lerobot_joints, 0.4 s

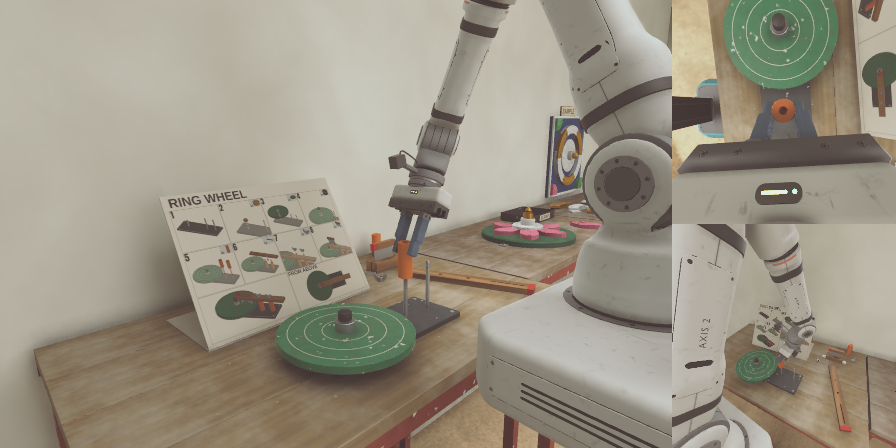R joints 8 21 131 40 41 -137, 431 43 153, -4 44 -90, 100 8 0, 26. Torso joints 534. Base. Camera -136 612 370, 80 -57 -20, -59 -81 -3
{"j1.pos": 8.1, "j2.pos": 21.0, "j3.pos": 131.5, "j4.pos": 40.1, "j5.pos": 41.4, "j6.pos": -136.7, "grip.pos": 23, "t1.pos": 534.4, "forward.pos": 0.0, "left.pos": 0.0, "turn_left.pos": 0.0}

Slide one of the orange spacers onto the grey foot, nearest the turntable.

{"j1.pos": 8.2, "j2.pos": 21.7, "j3.pos": 131.7, "j4.pos": 40.8, "j5.pos": 40.7, "j6.pos": -137.7, "grip.pos": 0, "t1.pos": 534.5, "forward.pos": 0.0, "left.pos": 0.0, "turn_left.pos": 0.0}
